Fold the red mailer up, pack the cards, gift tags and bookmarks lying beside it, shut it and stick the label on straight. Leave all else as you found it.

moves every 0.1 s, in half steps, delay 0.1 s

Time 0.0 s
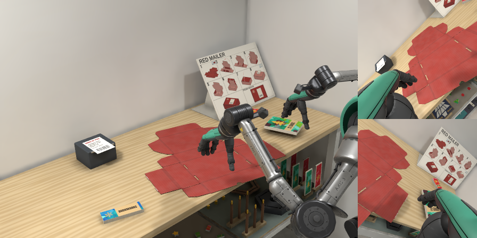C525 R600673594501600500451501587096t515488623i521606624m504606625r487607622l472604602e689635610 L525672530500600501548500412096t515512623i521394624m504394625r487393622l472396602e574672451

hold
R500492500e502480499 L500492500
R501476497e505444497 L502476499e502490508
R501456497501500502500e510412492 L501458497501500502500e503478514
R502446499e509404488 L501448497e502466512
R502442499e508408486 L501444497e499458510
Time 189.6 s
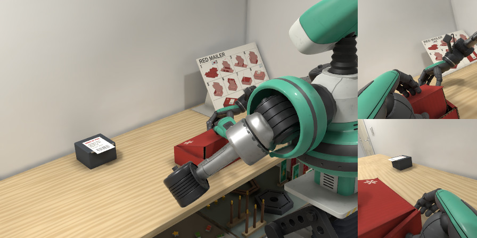C525 R532700628471573438406490533048t515515624i521578626m504578626r488579622l473581609e625634600 L542684596512577563546552428043t515483625i521428625m505423626r488420622l473428609e498659477

L510502499478500486500m500501500r500499500
L510502499480500487500t500499499i500498500m500501500r500499500l500499500
L511502498480500487500t500502499i500496500m500500499r500497500l500497500
L509502497482500488500t500508499i500490500m500494499r500491500l500488500
L509504497482500488500t500503500i500496500m500499499r500496500l500492500
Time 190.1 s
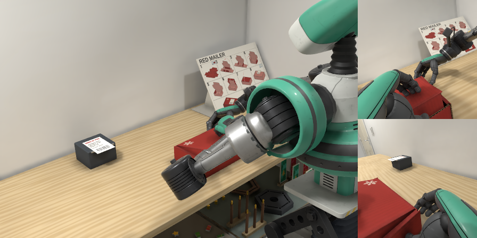C525 R532700628471573438406490533048t515515624i521578626m504578626r488579622l473581609e625634600 L544684595521585549551533421048t515484624i521424625m505418625r488416622l473424609e496657481

L509512494487500491500t500506500i500492500m500495500r500492500l500491500e497492512
L507520493490500493500t500509500i500490500m499491500r500489499l500493499
L507534490492500495500m499490500r500489499
R503498502 L504534493m499492500
R511492517503502499500 L502500497497500498500m499495500r499501501
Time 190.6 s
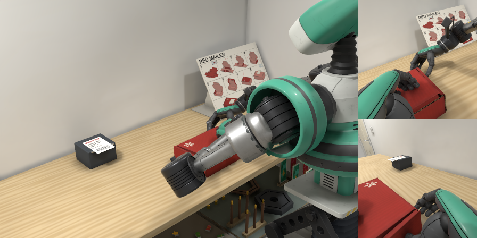C525 R532700628471573438406490533048t515515624i521578626m504578626r488579622l473581609e625634600 L547689593527588540553522418072t514496624i521410625m504406625r488400621l473411609e496656483

R521486530503504499500 L501462498m499498500r499504501
R529482540504506501500 L499458502m500503500r499506501
R528484538504506501500 Lm500506500r500505500
R518488524 Lr500505500
Lr500504500
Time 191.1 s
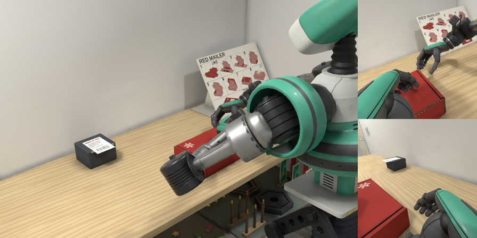C525 R538697636468575442407489536048t515516624i521578626m504578626r488579622l473581609e628632601 L547685592527588539553520418073t514497624i521410625m504408625r487405621l473410609e495655484

Lr500503500
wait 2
Lt501501501i500498501m501499501r500502500
Lt501506501i501493501m501495501r500516497l501506502
Lt500511500i502489500m502490501r501542479l504530499
Lt500513499i502490499m502487500r502546459l507550479
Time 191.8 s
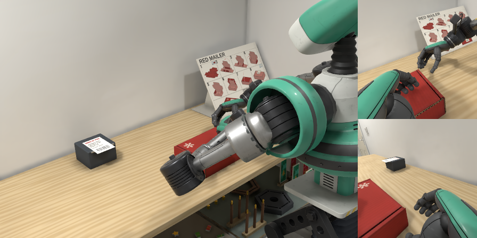C525 R538696637469575442407489536048t515516624i521578626m504578626r488579622l473581609e628632602 L547684592527588539553521418077t515499625i521407626m504408626r487413621l473411609e495655484

Li502492498m502489499r502531450l505543455
Lr502511465l502519456
Ll499501472
Li500499500l500499493
Lr500500499l501501497
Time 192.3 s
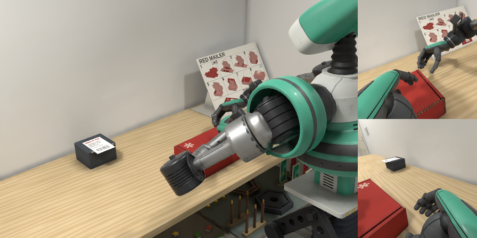C525 R538696636469575442407489536048t515516624i521578626m504578626r488579622l473581609e628632602 L547684592527588539553521418096t515512623i524395624m506394625r490460567l478461564e495655484

Ll501500498
hold
L498494499502502501500t500493501i500503501m500504500
L488462500503514507500t500487501i500508501m500509500
L471430500507528512500t500485501i500511501m500513500e459442485
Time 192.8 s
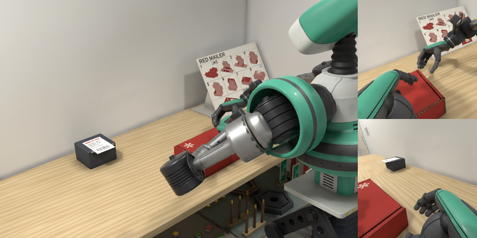C525 R538697636469575442407489536048t515516624i521578626m504578626r488579622l473581609e628632602 L547684592527588540553521418096t515510623i524395624m507394625r490460566l479461560e495655483

L449424498510534514500t500487500i500512500m500513500
L432438494515534514500t500487500i500511500m500513500
L413460491518532512500t500486500i500511500m500512500
L398478488524530511500t500484500i500511500m500512500
L388492484527522510500t500487500i500511500m500512500
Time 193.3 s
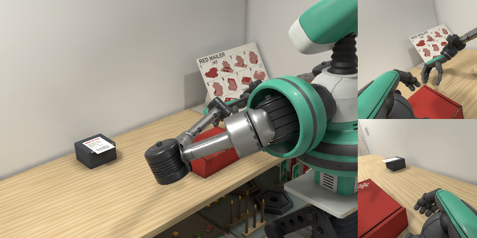C525 R538697636469575442407489536048t515516624i521578626m504578626r488579622l473581609e628632602 L533669591527587541526535410060t515488624i524413626m506414625r490460566l479461560e485639473

L387500483529516507500t500492500i500512500m500512500
L388510481530508505500t500499500i500511500m500506500
L388516481533502505500t500499500i500506500m500505500
L393522480532496502500t500499500m500501500
L393524480532490502500t501489498i499504499m500505499r500500498l500499498
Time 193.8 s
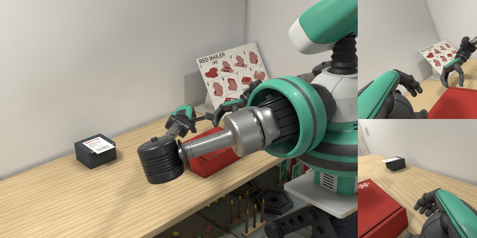C525 R538697636469575442407489536048t515516624i521578626m504578626r488579622l473581609e628632602 L504670587527576559511559420033t515477624i524430626m506428625r490460566l479461560e483629458

L396530480529482503500t500499500i500502500m500501500r500499500l500500499
L398532481529478503500i500501500r500500501
L399532482528472504500i500499500m500499501r500500501l500500501
L403532484526468505500i500499500
L409530486520466506500
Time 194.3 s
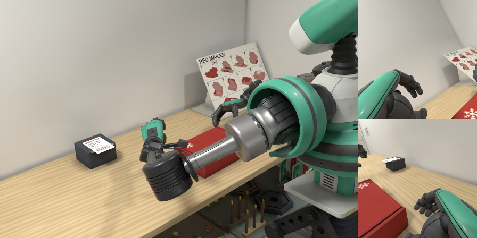C525 R538696636469575442407489536048t515516624i521578626m504578626r488579622l473581609e628632602 L476676583513558581520578441028t515474624i524432625m506430625r490460566l479461559e487638453

L413526486517464507500
L418522489515464510500
L420520490512462510500
L423516493508462513500
L428516496506462513500
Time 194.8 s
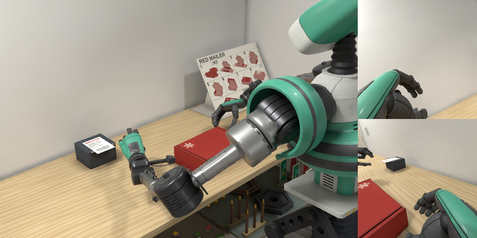C525 R538696636469575442407489536048t515516624i521578626m504578626r488579622l473581609e628632602 L452682579483544588529588462029t515475624i524431625m506430625r490460566l478461560e493651455

L434520502502462516500
L441524509498462518500
L455532518495464518500
L467536524493468517500
L482526520495480511500
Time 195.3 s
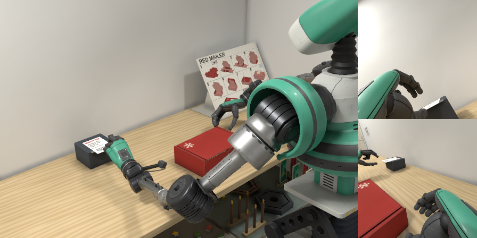C525 R538696636469575442407489536048t515516624i521578626m504578626r488579622l473581609e628632602 L433688579449539577527592471029t515475624i524431625m506430625r490460566l478461560e500662465

hold
L502500504499498502500
hold
L502500501
L499500502
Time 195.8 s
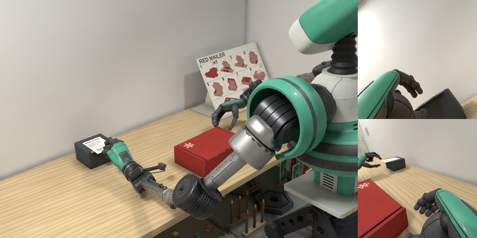C525 R538696636469575442407489536048t515516624i521578626m504578626r488579622l473581609e628632602 L431691581440538571524593471029t515475624i524431625m506430625r490460566l478461560e503665471

L488500514
L478498526t500497500i500503500m500503500
L474498533t500496499i500502499m500502499
L475500531t501485496i499507498m500507497r500500498l501500498
L482498520t500499500i500501500m500501500r500500499l501500500
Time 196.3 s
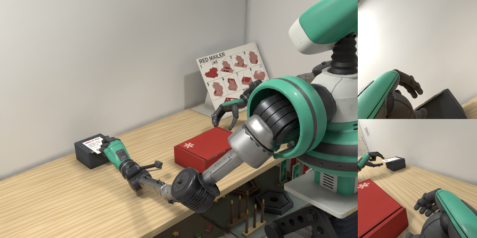C525 R538697636469575442407489536048t515516624i521578626m504578626r488579622l473581609e628632602 L427691585440537571524593471025t515473624i524433625m506432625r490460566l478461560e502664478

Lt501491498i500505500m500505499r500500499l500500499
Lt499505502i501498501m500499502r500500501l500500501
Lt500499500i500501500m500501500
Lt501489497i499505498m499506498r500500498l500500499
L500500500t500499501i500504500m500504500r500500501l501500500
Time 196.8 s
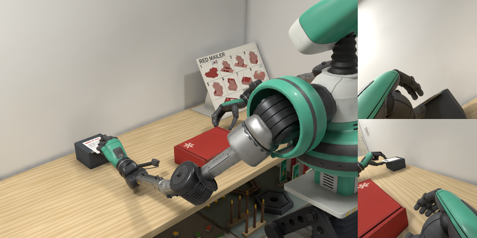C525 R538696636469575442407489536048t515516624i521578626m504578626r488579622l473581609e628632602 L425691588440538571524593471017t515467624i524436625m507436625r490460566l479461559e502663483

Lt499500502i500502501m500503501r500500501
Lt499503503i501500502m500501502l500500501
Lt500498501i500503501m500504501
Lt500495500i500505500m500505500
Lt500494500i500506500m500505500
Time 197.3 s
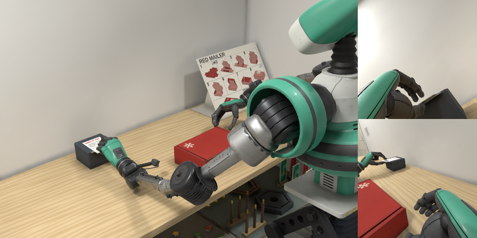C525 R538697636469575442407489536048t515516624i521578626m504578626r488579622l473581609e628632602 L425691588440538571524593471008t515464625i524440626m506441626r490460566l479461560e502663483

Lt500494500i500506500m500506500
Li500506500m500505500
Lt501486494i498507497m500506496r500500499l501500499
Lt503472486i497512493m499511492r500500497l501500497
Lt505461477i496517490m498516489
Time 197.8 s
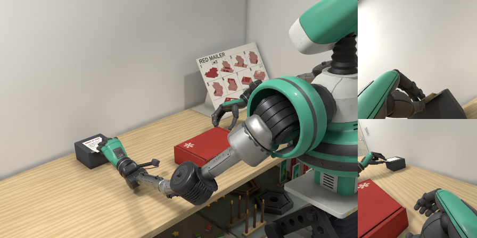C525 R538696636469575442407489536048t515516624i521578626m504578626r488579622l473581609e628632602 L425691588440538571524593471000t515460626i524447626m506447626r490460566l479461560e502663483

Lt505464479r500500497
Lt505466481m498517490r500500497l501500497
Li502518492
Lr500500497
Lt505467481r500500497l500500498
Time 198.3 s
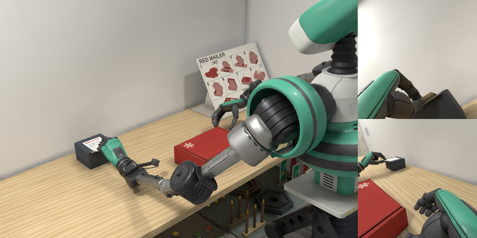C525 R538697637469575442407489536048t515516624i521578626m504578626r488579622l473581609e628632602 L425691588440537571524593471000t514456624i518446625m506446624r490460561l479461555e502662483

L501500498i497517492l500500498
L504492498
L506482494r500499498l500499498
L505476492i502519491e494498472
L507470490
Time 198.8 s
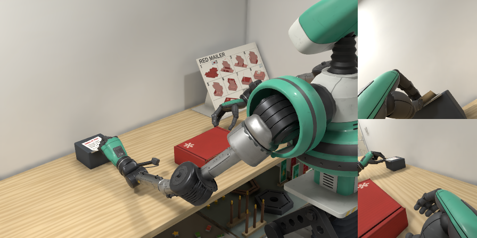C525 R538697637469575441407489536048t515516624i521578626m504578626r488579622l473581609e628632602 L425689588440538571524593471000t514456624i517446625m505447624r491460558l479461552e501663481

L509454489t504467481m499515491r499499499l500499499
L512436486
L515424484
L515426484t502467481i499518491m497516491r500498499l500499500
L510452488
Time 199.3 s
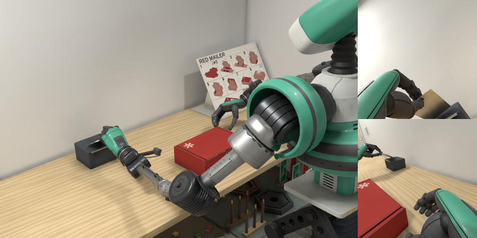C525 R538697637469575442407489536048t515516624i521578626m504578626r488579622l473581609e628632602 L428676585440538570525592471000t516456624i521446625m508447624r490459557l478459551e501664471

hold
hold
L499500502
R501496498503498499500t500497500i500502500m500503500r500502500l500502500 L504494501500502500500t501467481
R506482494513490499500t500492500i500508500m500508500r500508500l500508500 L531474496502510497500e498494474
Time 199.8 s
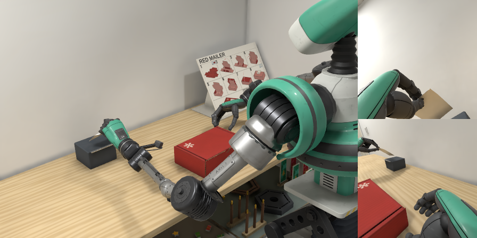C525 R538697636469575442407489536048t515516624i521578626m504578626r488579622l473581609e628632602 L429671583440538571525593471000t516456624i520446625m508448624r490457556l478458551e502664468

R512468489523482498500t500486500i500513500m500513500r500513500l500509499 L561454495502518494500e503498456
R514460485528478497500t500486500i500513500m500513500r500513500l500509498 L586458497500520493500e518510454
R515458484529476495500l500507498 L600478501497518493500e529520464
R514456485528476494500 L604492506498516496500e530520472
R514456485526476493500 L602496509497512498500t500467481e521512475
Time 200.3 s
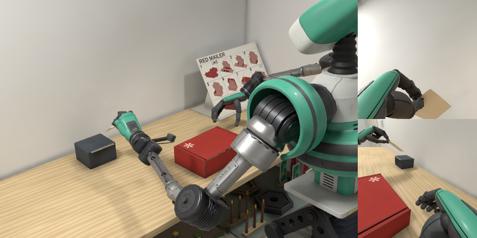C525 R541690634478585453403486519078t515500624i521593626m504593626r488594622l473593608e635623605 L445663583451541577525591468000t516456624i520446625m508447624r490457556l478458551e506666459

R512456482524474492500 L600500511497510498500
R513456477523474491500 L602500512497508498500
R508462467521472490500 L602502512497504498500
R503470459520472487500 L601504514494502498500
R496482455517470485500 L603504515493500500500
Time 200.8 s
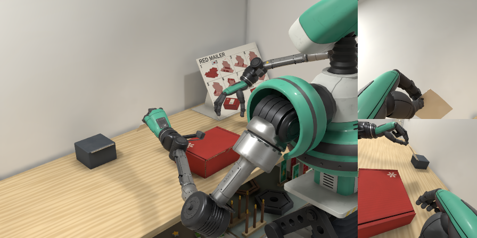C525 R544679630493595470401491494080t515499624i521594626m504594626r488594622l473594607e639611606 L472663586458544580525590463000t516456624i520446625m507447624r490457556l478458551e509667454

R489492455516470487500 L602504517494498501500
R480502461517470489500 L602506517496496499500t499468481m497517490
R479504470520474492500 L602508517497494501500
R485502483513482494500 L603508515496490502500
L604508513496488502500
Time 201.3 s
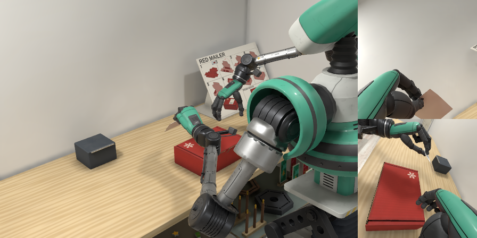C525 R542678620509599486405504468080t515499624i521594626m504594626r488594622l473594607e633604605 L498665590456548576526588460000t515456624i520446625m507448624r490457556l478458551e514673459

L604508513499486502500m498516491
L605510512499484502500
L604512509502480501500
L597510506502478501500
L563504503502486501500
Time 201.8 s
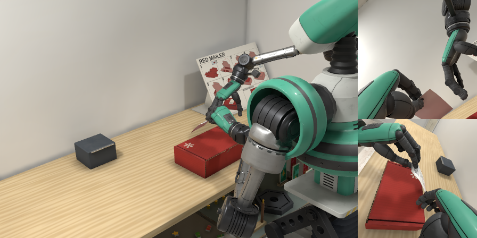C525 R542678619510599489407506465080t515499624i521594626m504594626r488594622l473594607e632604605 L525667593445548568530588462000t515456624i520446625m507448625r490457556l478458551e533682470

L525502502
Lt498468482m498517490
hold
hold
Lm499515491
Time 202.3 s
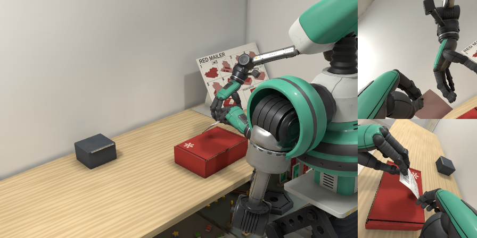C525 R541678619510599489407506465080t515499624i521594626m504594626r488594622l473594607e632604605 L533668594441547565532588465000t514456624i520446625m506448625r490457556l478458551e540684474

L501510498
L502532497
L503550495m498516490
L503554495
L503554495
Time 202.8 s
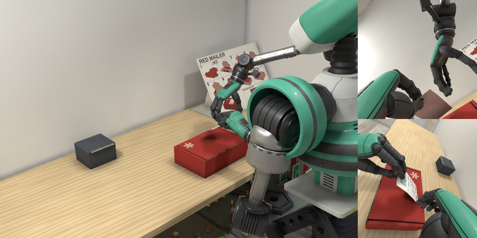C525 R542678619510599489406506465080t515499624i521594626m504594626r488594622l473594607e632604605 L533674593441547565532588465000t514456624i520446625m507448625r490457556l478458551e540684472

L505554496
L505542496
L502520497
hold
hold
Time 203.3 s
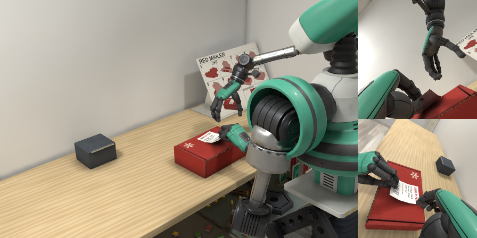C525 R542678619510599489406506465080t515499624i521594626m504594626r488594622l473594607e632604605 L534685592441547565532588465000t514456624i520446625m506448625r490457556l478458551e540684471

hold
L498500499500502500500
L498500499500504500500
L497500498500504500500
L497498498500504500500
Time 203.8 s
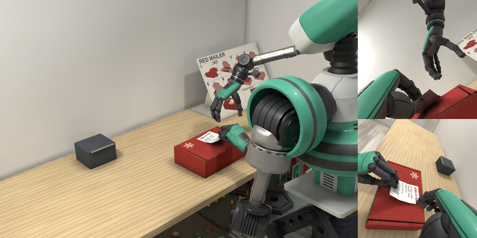C525 R542678619510599489406506465080t515499624i521594626m504594626r488594622l473594607e632604605 L534685592442547566531588465000t514456624i520446625m506448625r490457556l478458551e540684470

hold
hold
hold
R485514486
R470530473
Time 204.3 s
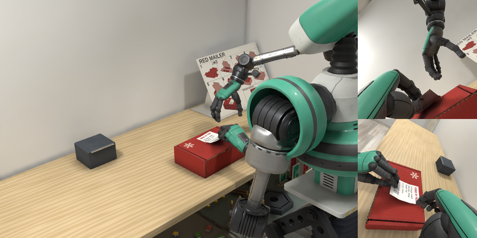C525 R542678619510599489406506465080t515499624i521594626m504594626r488594622l473594607e632604605 L534685592443547567531588464000t514456624i520446625m506448625r490457556l478458551e539683470

R467544466
R473544472
R485534483 L500500500
R494522494 L500498500498500499500t498475487i500515493m499512493
R503516499 L497494505489498491500t499491497i500505499m500504498
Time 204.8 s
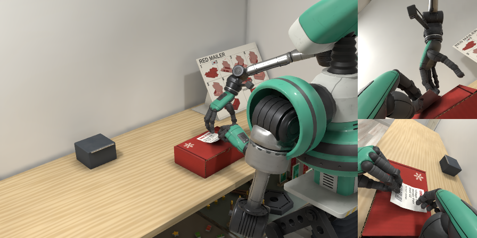C525 R535687613511599489407506465080t515499624i521594626m504594626r488594622l473594607e626609604 L534685592443547567531588464000t514456624i520446625m506448625r490457556l478458551e539683470

R503514499 L493488510480496482500t500501500i500499500m501500500
L494484513475496476500t501501500i499498500m501499500e512502522
L491486513473496475500t500501500i499497500m500499500e495498533
L491488513472498477500t500502499i499497500m500498499e484496539
L492492512472498477500e484494539
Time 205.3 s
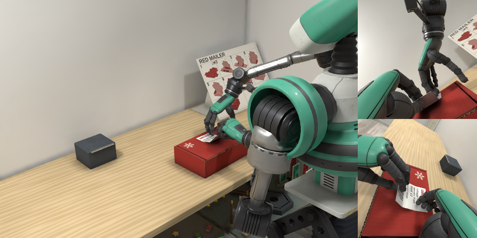C525 R535689613509599489406505465080t515499624i521594626m504594625r488594622l473594607e626610604 L533683594450566556544575452000t514459624i520445625m506445625r490457556l478458551e541684473

L492494509470498476500t501511499i501492500m500492499r500501502l500501501e495496540
L492496509472500474500t501515500i502490500m500491500r500502506l501502505e507496540
L493498507472500474500t501516501i502492501m500492501r500501505l500501504
L496498507472500474500t501512501i503497501r500501503l501502504
L496500507472500474500r500500502l501502503
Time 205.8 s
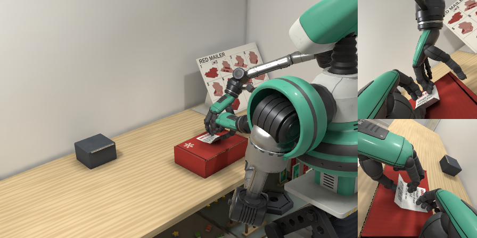C525 R535689613509599489406505465080t515499624i521594626m504594625r488594622l473594607e626610604 L531683595467587537559549436022t514472623i521435625m506436625r490459561l478460555e540683483

Rm500501501 L497502505472500474500t501503500r500500502l501501503
L495502504470500476500t502500500r500500502
L499504502472500477500t502498500r500500502
L505502496479500481500t501497501r500500502l500500502e504490531
Rm500502501 L512500489487500487500t501497501r500500502e496494514
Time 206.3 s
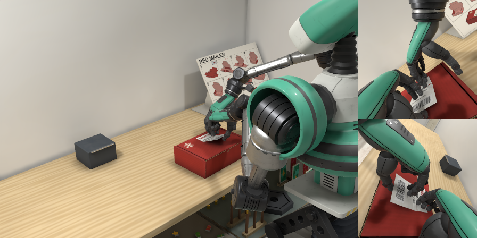C525 R535689613509599489406505465080t515499624i521594626m504594625r488594622l473594607e626610604 L531684595488598513566517427027t515477624i523435626m506435625r490459564l479461558e543680495

L514498483493500493500t500498501e496498502
L515498481495498497500t499498500r500501501
Rm499502500 L515500481497498498500
L515498484498500499500
hold
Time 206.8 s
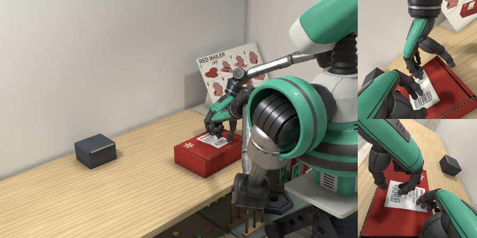C525 R535689613509599489406505465080t515499624i521594626m504594625r488594622l473594607e626610604 L535684591495600506567507426023t516473625i523435626m506435625r490460566l479461560e543680496

R500506500 L502500497
hold
hold
R498496503m499502501 L497478472
R495486504 L491458441500498500500t500502500i501498500m500497500
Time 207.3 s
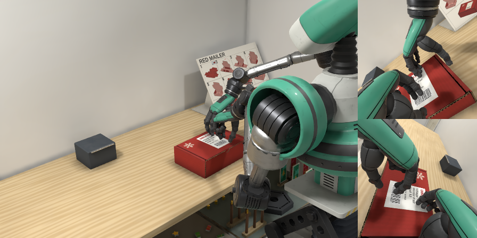C525 R535689613509599489406505465080t515499624i521594626m504594625r488594622l473594607e626610604 L537684589495600505567507426023t515472625i523435626m506435625r490460566l479461560e544680495

R481482497 L474458427502488504500t500503500i501497500m500496500
R471484483m500499500 L455472430504478508500t500502500m500498500
R478496476 L443480434508472510500t500504500i500496500m500496500
R493506478 L439484436507470512500t500502500i500498500m500498500
R500516486m501499500 L438484438507470512500t500506500i500494500m500494500
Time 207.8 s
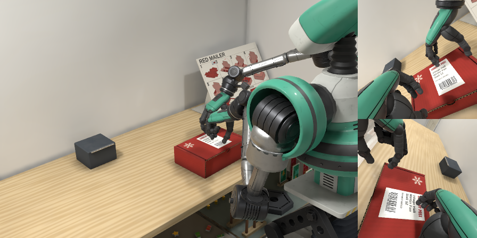C525 R531687610510599489407506465081t515499624i521594626m503595626r488594622l473594607e622609603 L527675572489599509577514438030t515476625i524431626m506431625r490460566l479461560e541682486

R502520494 L438484438507468512500
R501514498 L436484437507468512500
L440486442507470512500
R503496499 L460490462504482508500
R504488498
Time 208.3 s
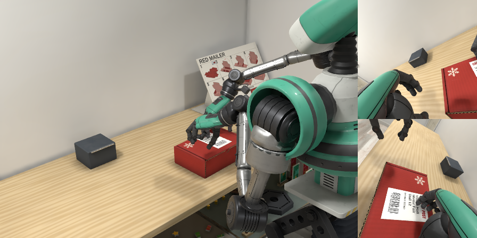C525 R531689609510599489406505465080t515499624i521594626m504594625r488594622l473594607e622610603 L511672556477597511589525461040t515481625i524425626m506426625r490460566l479461560e537683475

R513482487500500500500 L497500501499498502500
R522486474
R528496468
R527506470
R518516480
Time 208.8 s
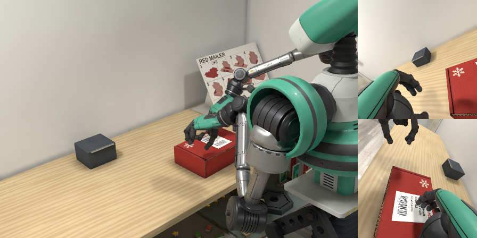C525 R536687603510599489406505465080t515499624i521594626m504594626r488594622l473594607e627606604 L510672556476597510589526463040t515481625i524425626m506426625r490460566l479461560e537683474

R506522494
R501518498 L500500500
R500506500
R500494500
R501484498m499501500
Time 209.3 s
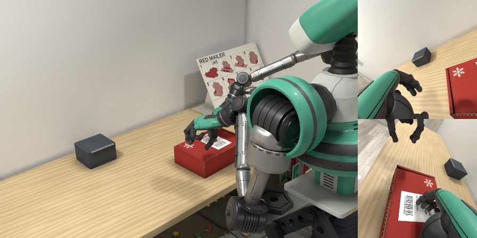C525 R537690602509599489406505465080t515499624i521594626m504594625r488594622l473594607e629606605 L510672556476597510589526463040t515481625i524425626m506426625r490460566l479461560e537683474

R512480486
R523484472
R528494468
R527506470
R517514482
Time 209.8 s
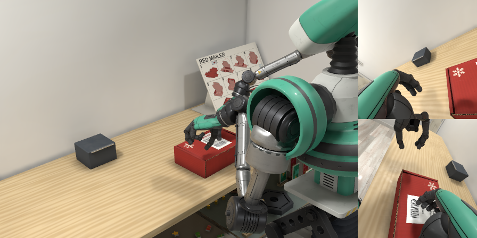C525 R541687597510599489406505465080t515499624i521594626m504595625r488594622l473594607e633602605 L510672556476597510589526463040t515481625i524425626m506426625r490460566l479461560e537683474

R504514493
R500516500
R500514500
R501508498
R503504499
